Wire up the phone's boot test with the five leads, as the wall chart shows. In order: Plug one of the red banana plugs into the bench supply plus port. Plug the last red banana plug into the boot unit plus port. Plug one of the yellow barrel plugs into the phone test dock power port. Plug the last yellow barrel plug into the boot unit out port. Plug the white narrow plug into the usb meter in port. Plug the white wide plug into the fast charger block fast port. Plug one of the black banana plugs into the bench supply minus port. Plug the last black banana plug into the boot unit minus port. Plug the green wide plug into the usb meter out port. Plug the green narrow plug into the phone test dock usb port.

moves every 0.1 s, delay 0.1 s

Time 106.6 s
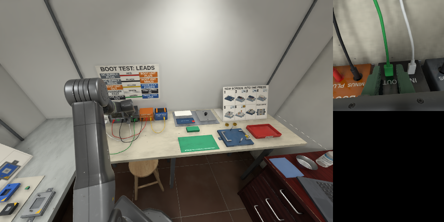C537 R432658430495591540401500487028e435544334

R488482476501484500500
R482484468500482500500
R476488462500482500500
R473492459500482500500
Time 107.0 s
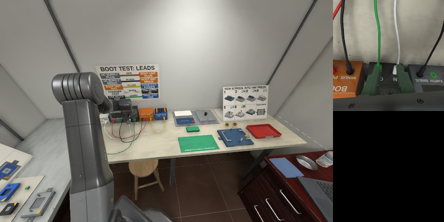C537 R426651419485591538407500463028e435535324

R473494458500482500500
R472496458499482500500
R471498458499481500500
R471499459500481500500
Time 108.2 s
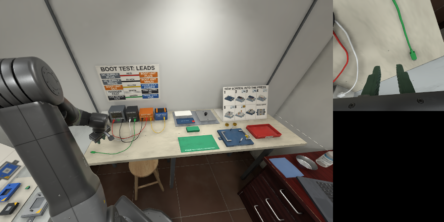C537 R389651367462591515465500406028e427524302

R487504479500486500500
R492503486499490500500
hold
hold
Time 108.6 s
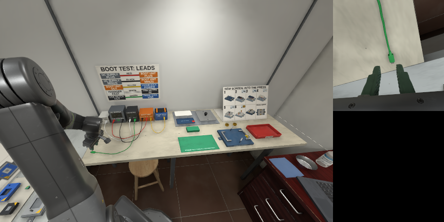C537 R384653359460592507482500402028e425524301

R500499499
R500499499
R498503499500499500500
R495510499500498500500
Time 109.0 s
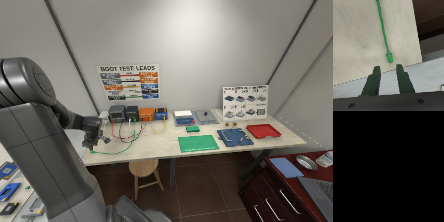C537 R384654359460592507482500402028e424524302

R492516499500497500500
R492518500501497500500
R493517500501496501500
R493517499500496501500
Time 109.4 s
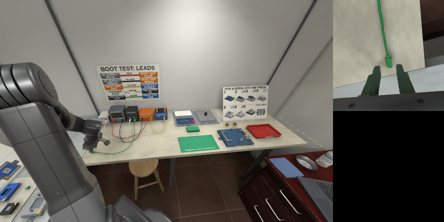C537 R380661359460591505488500401028e420529307

R495515499500497500500
R497511499500497500500
R498505499
R499501499500499500500
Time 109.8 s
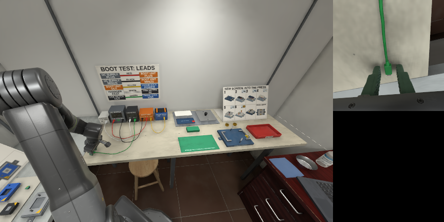C537 R378666359459591503492500400028e417532311

hold
hold
R501499499500500500472
hold
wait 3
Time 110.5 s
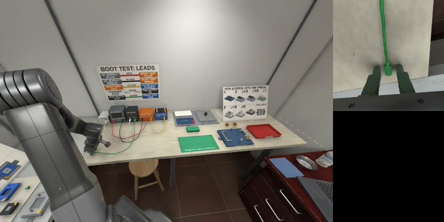C537 R378666359460591503492500400015e417532311

hold
hold
hold
R501491501501504500500
R502481504501507500500
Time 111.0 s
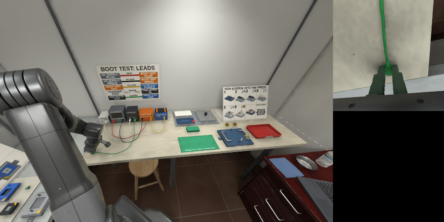C537 R379665359460591504490500401012e417531310

R506473507500510500500
R511468511500512500500
R518465517500513500500
R526464521500513500500
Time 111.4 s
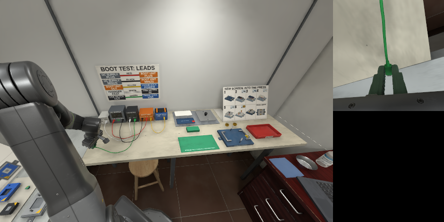C537 R383652365461591511473500404012e424525303

R532467525500513500500
R536472526500512500500
R539477525500512500500
R541481525500513500500
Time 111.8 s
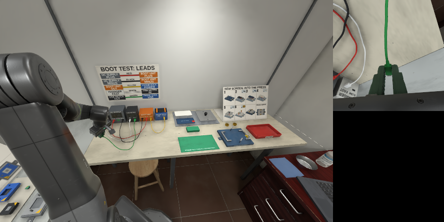C537 R398640376463591518456500410012e434521299

R543485526501513499500
R544489526501513499500
R545492525500513500500
R545494524500513500500
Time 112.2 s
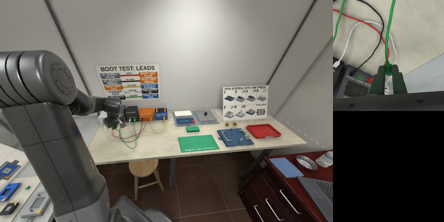C537 R418635387467591525439500421012e440521301

R546496524500513499500
R546499524500513499500
R546502523500512500500
R546504523501513500500
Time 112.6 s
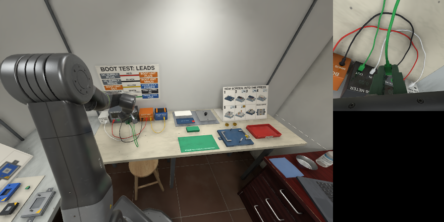C537 R438634398473591530425499434012e446523307

R546506522501513499500
R546509522500513499500
R545511523500513500500
R544514523500513500500
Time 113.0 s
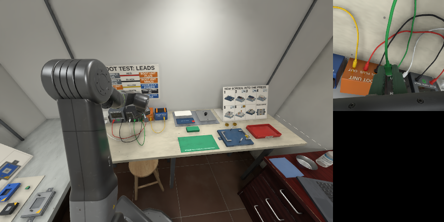C537 R458638409479592535413499450012e453528316

R543517523501513499500
R541519524501513499500
R538523525500513500500
R533526526500512500500
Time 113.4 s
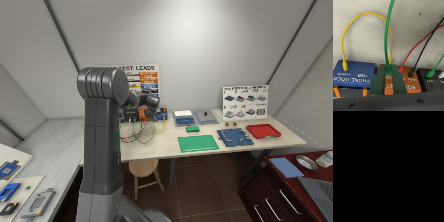C537 R476647420486592538405499468012e459536327

R524525525501512499500
R515522522501513499500
R507517518500511500500
R502512514500508500500
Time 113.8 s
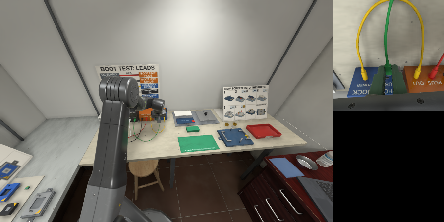C537 R484657429494592539401499485012e462546337

R500505507501505500500
hold
hold
hold
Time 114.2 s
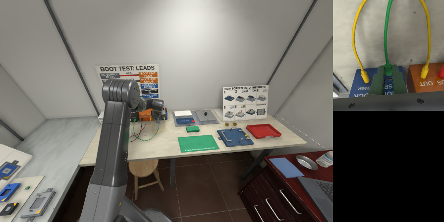C537 R484659431495591540401499490012e461547339

hold
hold
hold
R499500500
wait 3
R500498502500500499500
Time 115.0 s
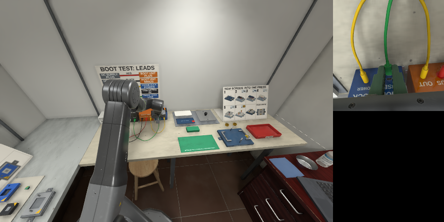C537 R484659432495591540401499490012e461548339

R500498505
R499499507
R499499506
R499499506
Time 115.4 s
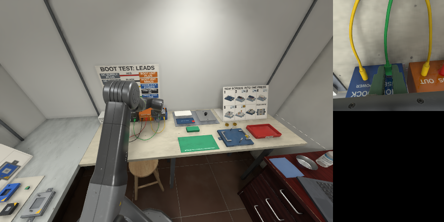C537 R483659434496592540401500490012e461549340

R499499507500500500500
R499499508
R499499510
hold
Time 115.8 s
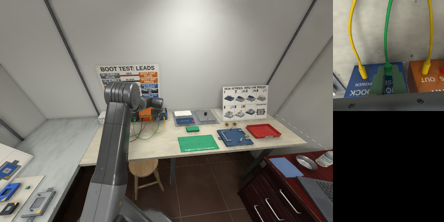C537 R483659437496592538401500490012e461551342

hold
hold
R499499502
R499499499
R499499498
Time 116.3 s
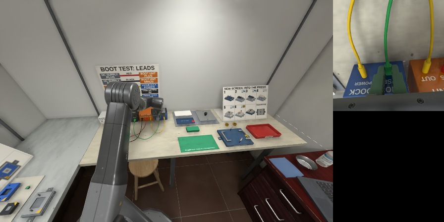C537 R483659436496592539401500490012e461551342

hold
hold
R499499499500500500513
hold
hold
